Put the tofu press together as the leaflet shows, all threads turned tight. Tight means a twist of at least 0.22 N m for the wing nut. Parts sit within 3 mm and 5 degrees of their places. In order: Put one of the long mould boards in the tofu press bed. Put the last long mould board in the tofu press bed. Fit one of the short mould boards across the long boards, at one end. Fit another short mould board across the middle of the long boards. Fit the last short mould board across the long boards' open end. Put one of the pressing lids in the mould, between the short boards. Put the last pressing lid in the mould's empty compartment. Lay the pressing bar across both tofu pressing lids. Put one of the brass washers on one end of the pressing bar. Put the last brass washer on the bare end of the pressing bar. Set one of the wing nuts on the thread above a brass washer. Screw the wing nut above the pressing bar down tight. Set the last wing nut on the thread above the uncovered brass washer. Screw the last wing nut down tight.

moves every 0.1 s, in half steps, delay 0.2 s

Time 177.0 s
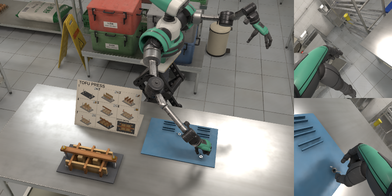C544 R587873524498600500598502518019t515522625i516570625m506544574r490540566l479539559e520794579 L675767651500600500412500548096t515512623i521394624m504394625r487393622l472396602e642770729

Rm500500501r500500501
Ri499501500
hold
R500506500498502499500
R501518498
R501526498500502497500
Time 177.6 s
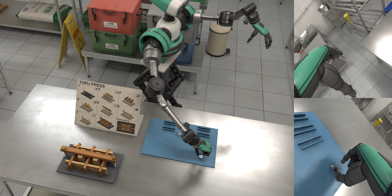C544 R587874524498600500598502518017t515524625i515569625m506543574r490540566l479539560e520794579 L675767651500600500412500548096t515512623i521394624m504394625r487393622l472396602e642770729

R501530498501502498500
R501528498
R500528500
R500520500
hold
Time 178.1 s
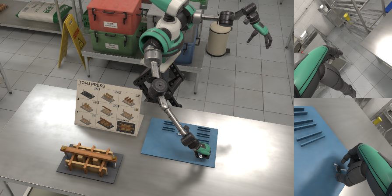C544 R587882524499600500599501517017t515524625i515569625m506543574r490540566l479539560e525798581 L675767651500600500412500548096t515512623i521394624m504394625r487393622l472396602e642770729

Rt499500500
hold
Rt499506500i500495500
hold
Ri500494500
Rt500506500i501494500
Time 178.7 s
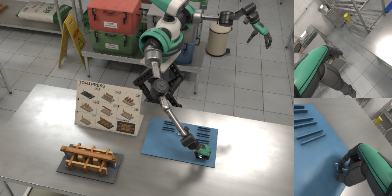C544 R587882524499600500599501516013t515526625i515566626m506543574r490540566l479539560e526799581 L675767651500600500412500548096t515512623i521394624m504394625r487393622l472396602e642770729

Rt500506500i501494500
R502506501t500507500i501494500
Rt500508499
Rt500507498i500496498m500500499r500500499l500500499
Rt501511497i501492497m500500497r500500497l500500497
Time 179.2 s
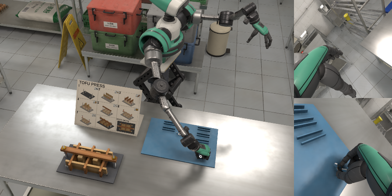C544 R587882524498600500599502516006t515530626i516560626m506543574r490540566l479539560e526799581 L675767651500600500412500548096t515512623i521394624m504394625r487393622l472396602e642770729

Rt501512496i502489496l501500497
Rm500500497r500500497
Rt501512497m500500497r500500497l501501497
Rm500500497r500500497
Rm500500497r500500497l500500498
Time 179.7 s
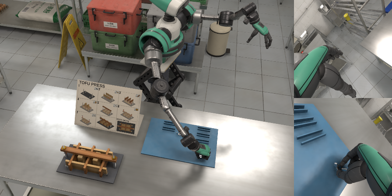C544 R587882524498600500599502517004t515532625i516559625m506544570r490540562l479540556e526799581 L675767651500600500412500548096t515512623i521394624m504394625r487393622l472396602e642770729

Rm500500497r500500497l500500498
R499494502
R494476501500502500500m500500497r500501498l500501498e466476488
R483460496500512500500t501510497i501491497m500500497r500501498l500501498
R465458495500524500500t500507498i500494498m500501498
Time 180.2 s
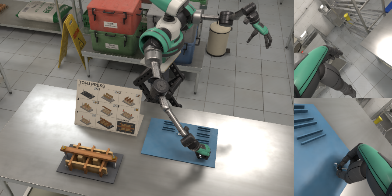C544 R587881524498600500599502517004t515532625i516559625m506544567r490540559l479540553e523797580 L675767651500600500412500548096t515512623i521394624m504394625r487393622l472396602e642770730

R453464495500532500500t500506499i500495499m500501500r499501500l500500501
R445470494500536500500m500500502r499501502
R444474493500538500500t501506498i501493498
R442478492500540500500t501507498i501492498
R442480492500540500500t501508497i501491497
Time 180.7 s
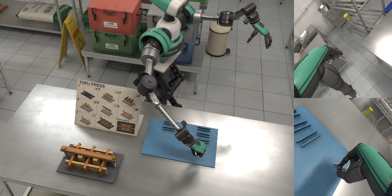C544 R575872522498600500599502489005t515532625i515560626m507544566r490542559l478541553e503786578 L675767651500600500412500548096t515512623i521394624m504394625r487393622l472396602e642770729

R441482493500540500500t501509497i502490497m500500499r500500499
R442482492500540500500t501510497i502489496m500501498r500501498l500500499
R442484492500540500500t501511497i502489496l500501498
R442484492500540500500m500501498r500501498
R441484491502540501500t501510497i501491497
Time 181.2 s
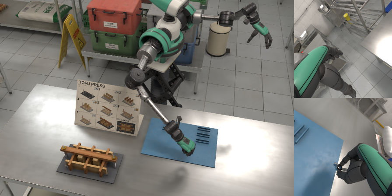C544 R562867520499600499591501458004t515532624i516559625m507545565r490542558l478541553e488777581 L675767651500600500412500548096t515512623i521394624m504394625r487393622l472396602e642770729

R441484491502540501500t501511497i501490497
R441486491500542500500
R442486492500542500500t501508498i501492498
R442486492499542502500t501507498i501493498
R442484489499540502500t501506499i501494498m500499502r500499501l501499501
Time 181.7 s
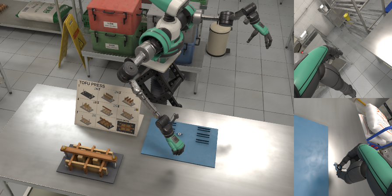C544 R547863518499600500571501429005t515532624i516559626m507545563r490543556l478542551e479769586 L675767651500600500412500548096t515512623i521394624m504394625r487393622l472396602e642770729

R442484489500540500500t501505499m500499503r500499502l501499502e475484518
R441484491500542500500m500499503r500499503l501499502
R442486492500542500500t501506498l500499502
R442486492500540500500i501495499m500500502
R442486492500540500500
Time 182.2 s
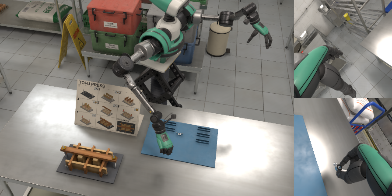C544 R532860516498600500542501409005t515532625i516559625m507544566r490542559l479541553e473764590 L675767651500600500412500548096t515512623i521394624m504394625r487393622l472396602e642770729

R442486492500540500500
R442486492500540500500
R441484491499540502500
R442484492500540503500
R442484492502540501500
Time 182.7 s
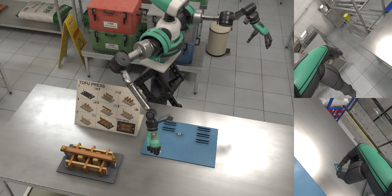C544 R517856514499600500508500400005t516532624i516560626m507544568r490542560l478540554e470761594 L675767651500600500412500548096t515512623i521394624m504394625r487393622l472396602e642770729

R442486492500540500500
R442486492500540500500
R442486492500540500500
R442486492500540500500e493504505
R442486492499540502500t500505499i501493498r500500501
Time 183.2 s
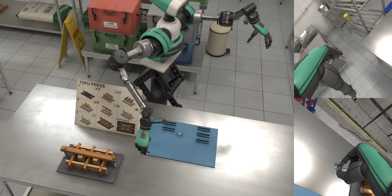C544 R501852512498600501469500405005t516532624i516560626m507544568r490542560l478540554e468759596 L675767651500600500412500548096t515512623i521394624m504394625r487393622l472396602e642770729

R442486492500540503500
R442488492502540501500
R442488492500540500500
R442488492500540500500
R442490492500538500500
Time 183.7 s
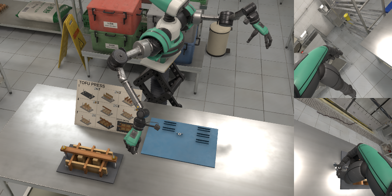C544 R486849510498600501437499422005t515532625i516559626m507544568r490542560l478540554e467760596 L675767651500600500412500548096t515512623i521394624m504394625r487393622l472396602e642770729

R442490492500538500500
R442492492500540503500
R442494492500540503500
R447498493500538500500
R447500493500536500500
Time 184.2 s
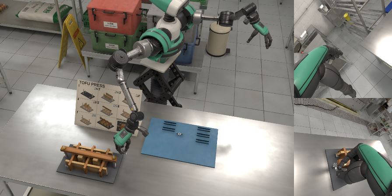C544 R471846508498600501414499448005t515532625i516559626m507544568r490542560l478540554e469762594 L675767651500600500412500548096t515512623i521394624m504394625r487393622l472396602e642770729

R455510495500530500500
R470522496502522501500
R486522499500512500500
R496512499499504502500
R497502500
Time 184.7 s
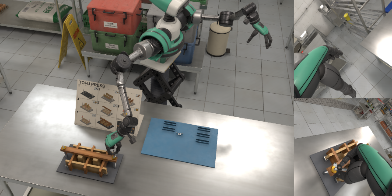C544 R462849506498600502405499469005t515532625i516559626m507544568r490542560l478540554e473766590 L675767651500600500412500548096t515512623i521394624m504394625r487393622l472396602e642770729

hold
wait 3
R502500501
hold
hold
hold
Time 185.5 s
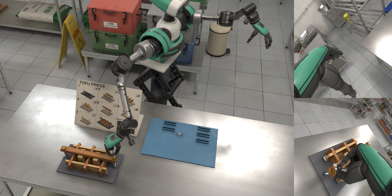C544 R461850506498600501405498469005t515532625i516559626m507544568r490542560l478540554e473766590 L675767651500600500412500548096t515512623i521394624m504394625r487393622l472396602e642770729

R500498503497500500500
R499498504496500502500
R498500506494500501500
R498500506494500501500
R499504504
R499508502499500502500
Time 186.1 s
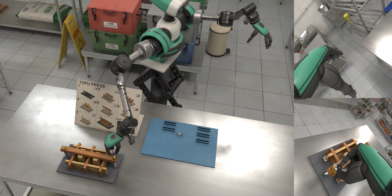C544 R461850507497600497405497469005t515532625i516559626m507544568r490542560l478540554e472764592 L675767651500600500412500548096t515512623i521394624m504394625r487393622l472396602e642770729

R500510500
R500510500
R500512500
R502514501
R502510501
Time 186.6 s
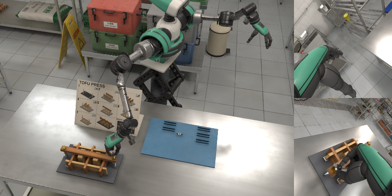C544 R461853507496600497405496469005t515532625i516559626m507544568r490542560l478540554e473765591 L675767651500600500412500548096t515512623i521394624m504394625r487393622l472396602e642770729

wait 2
Rt500503499i500497499
Rt500499500i500499500
Ri500501500
Rt500498500i500502500
Rt500498500i500502500
Rt500497500i500503500
Rt500493500i499509500m500500502r500500502l500500502
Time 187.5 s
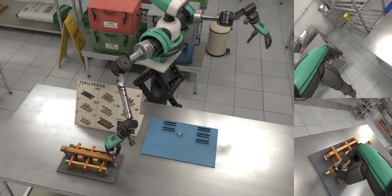C544 R461854508496600497405496469008t515529625i516561626m507544568r490542560l478540554e473766590 L675767651500600500412500548096t515512623i521394624m504394625r487393622l472396602e642770729

Rt500495500i499507500m500499504
Rr500500502
Rm500499503r500500502l500500502
Rm499500502r500500502
Ri500500499m499500502r500500502
R501496508503498500500t500498500i500503499l501500501
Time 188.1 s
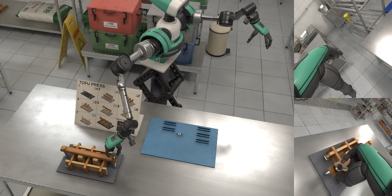C544 R461854508496600497405496469017t515524625i515569626m506543573r490541564l478540558e473766590 L675767651500600500412500548096t515512623i521394624m504394625r487393622l472396602e642770729

R505492522505492497500r500499501l501500501
R515490533507486495500t500496500i500505500r500499501
R525492536505484497500l500499501
R536496529503484500500t500495500i500504500
R543500517500484500500
R546502504500482500500t500495500i500502500
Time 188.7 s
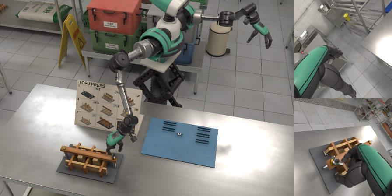C544 R465852514499600501408499461024t515520625i515576625m506543574r490540566l478539559e469761595 L675767651500600500412500548096t515512623i521394624m504394625r487393622l472396602e642770729

R540500491500482500500
R528500479501484498500
R514500470501484498500
R499500466500484500500i501497500
R485500467500482500500
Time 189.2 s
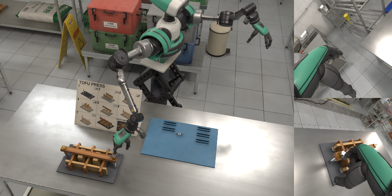C544 R473853512499600501415499447033t515514625i514581625m506543574r490540566l478539559e470761594 L675767651500600500412500548096t515512623i521394624m504394625r487393622l472396602e642770729

R470502476500482500500i501499500e493504505
R458502489500484500500i501501500e486502511
R455502502498484499500i500503501e482488519
R456502519500484500500e477484525
R465500531500484500500i499504500e476476530
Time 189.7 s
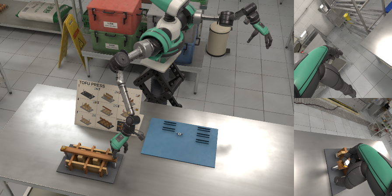C544 R467853507499600501424500435030t515514625i516576625m506543574r490540566l478539559e468762595 L676767651500600500412500548096t515512623i521394624m504394625r487393622l472396602e642770730

R476498540500484500500i499504500
R490498544500484500500
R506498543500486500500
R518500535500486500500i499498499
R528500523500484500500i499497499
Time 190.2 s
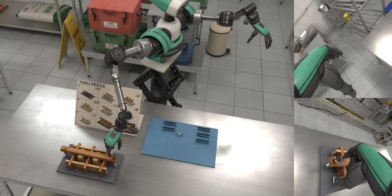C544 R463853516498600501435499424034t515514625i515583626m506543574r490540566l478539559e463756602 L675767651500600500412500548096t515512623i521394624m504394625r487393622l472396602e642770729

R535500508501484498500i500496499
R535498492501484498500i500495500
R529498480500484500500i501494500
R518500471500482500500
R505500465500482500500i502495500
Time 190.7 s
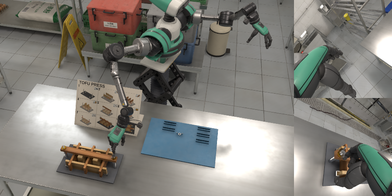C544 R469853518499600501444500417033t515514625i513582625m506543574r490540566l478539559e462755603 L675767651500600500412500548096t515512623i521394624m504394625r487393622l472396602e642770729

R490500464500482500500
R475502470500484500500i501500501
R462504480501484498500i500504501
R455502495501484498500i500505501
R452500508500484500500i500505500
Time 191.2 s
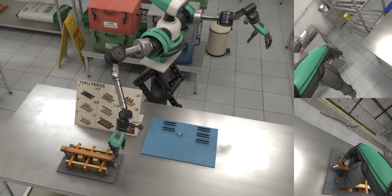C544 R467853510498600501459500409029t515514625i516574625m506543574r490540566l478539559e464757600 L676767651500600500412500548096t515512623i521394624m504394625r487393622l472396602e642770730

R458500523500486500500i499505500
R467500535500486500500i498504500
R480500541500484500500
R496500543500484500500
R512500536500484500500i499497500
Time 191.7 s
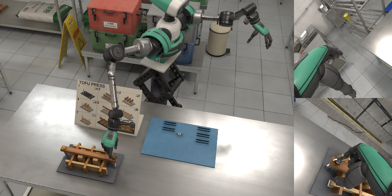C544 R459853514499600501471500404034t515514625i515583626m506543574r490540566l478539559e461754605 L675767651500600500412500548096t515512623i521394624m504394625r487393622l472396602e642770729

R524498527500484500500i500495499
R533500514502484501500i500494499
R536500500501484498500i501494500e500502497
R533500485501484498500i501495500
R524500473501484498500i502496500
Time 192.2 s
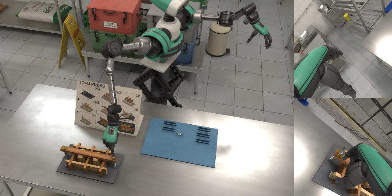C544 R463853520498600501485501401033t515514625i514581625m506543574r490540566l478539559e459751608 L675767651500600500412500548096t515512623i521394624m504394625r487393622l472396602e642770729

R510502465500482500500
R496502461500482500500i501501500
R479500462500484500500i500503501
R467500471501482498500i500505501
R459498484500482500500i500505501
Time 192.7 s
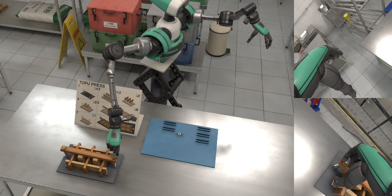C544 R466853513498600501499501400029t515514625i516574625m506543574r490540566l478539559e460757605 L676767651500600500412500548096t515512623i521394624m504394625r487393622l472396602e642770730

R454498499500482500500i499505500
R456498513499484502500i498505500
R463498527499484502500i498504500
R475500537500484500500
R489500540500484500500i499498500
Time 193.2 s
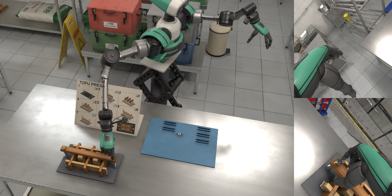C544 R457854512499600501513501401033t515514625i515582626m506543574r490540566l478539559e454769611 L676767651500600500412500548096t515512623i521394624m504394625r487393622l472396602e642770730

R504500537502484501500i500495499
R517498529502484501500i500493499
R529498518500482500500i501493500
R535498505500482500500i501494500
R534498489500482500500i502495500
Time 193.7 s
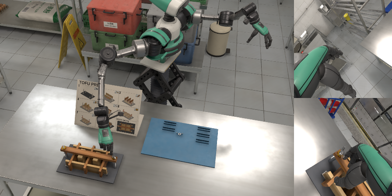C544 R456854520498600501527502404034t515514625i514582625m506543574r490540566l478539559e450771618 L675767651500600500412500548096t515512623i521394624m504394625r487393622l472396602e642770729

R529498474500484500500
R516500464500484500500i501501500
R500500459500484500500i500503501
R486500460500484500500i500505501
R472500465500484500500i499506501
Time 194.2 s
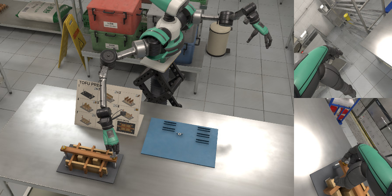C544 R463854514498600501542502409029t515514625i516574625m506543574r490540566l478539559e453777612 L675767651500600500412500548096t515512623i521394624m504394625r487393622l472396602e642770730

R463500475500484500500i499506500
R458500489500484500500i499506500
R455500505500484500500i499504500
R459500519500484500500
R470500530500484500500i499498500
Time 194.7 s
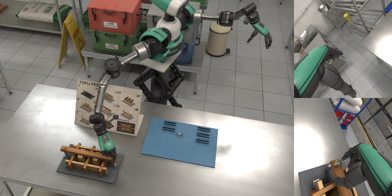C544 R455854509498600501555502417034t515514625i516583626m506543574r490540566l478539559e459784605 L676767651500600500412500548096t515512623i521394624m504394625r487393622l472396602e642770730

R484500536499484502500
R498500534499486502500i499494500
R514500527500484500500i500493500
R519500518501486498500i501492500
R515498510
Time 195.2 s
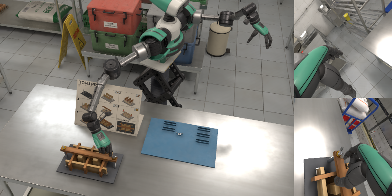C544 R451854516498600500565502424034t515514625i513584625m506543574r490540566l478539559e456785609 L675767651500600500412500548096t515512623i521394624m504394625r487393622l472396602e642770729

Ri502494500
hold
Ri501499500
R501500498i501501500
R501498498t500502500i501500500
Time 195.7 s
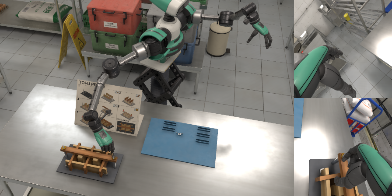C544 R453854518498600501569502427030t515514625i515575625m506543574r490540566l478539559e456785610 L675767651500600500412500548096t515512623i521394624m504394625r487393622l472396602e642770730

R498490499t500503500i500501500
R498482499i499499500
R502480494502498501500t500503500i499497500l501500500
R506486489502494501500t501511498i501488498m500501498r500500498l501500499
R514492480499492502500t500505500i500497500m500501501r500500501l501500500
